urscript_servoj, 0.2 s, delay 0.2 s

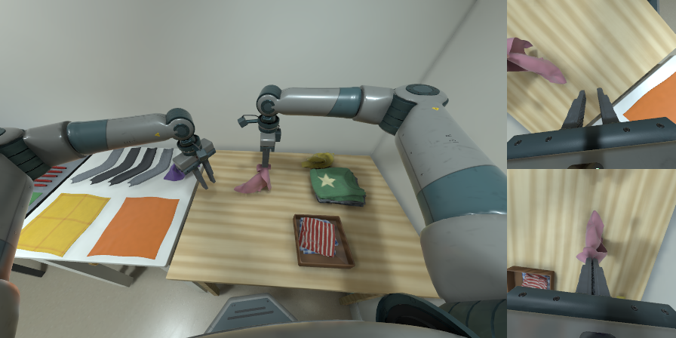R joints 92 29 -95 100 91 -85 -10, 609 -110 177, 0 0 -100, 99 -16 0, 3. L joints 87 35 -93 109 -91 81 -63, 563 118 145, -2 -11 -99, -69 72 -7, 27. Torso joints 735. Base. Camera 136 -9 660, 68 -8 -73, -11 -99 0
servoj([1.6141, 0.5018, -1.6630, 1.7368, 1.5922, -1.4876, -0.1746]) # right
rq_move(250) # right
servoj([1.5148, 0.6165, -1.6199, 1.9006, -1.5926, 1.4059, -1.1023]) # left
rq_move(201) # left
set_torso([0.735])
set_base([0.000, 0.000, 0.0000])

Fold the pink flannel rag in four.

servoj([1.5736, 0.5937, -1.6807, 1.7888, 1.5457, -1.4596, -0.2118]) # right
rq_move(249) # right
servoj([1.5030, 0.5451, -1.6497, 1.8494, -1.6350, 1.4209, -1.1580]) # left
set_base([0.000, 0.000, 0.0005])
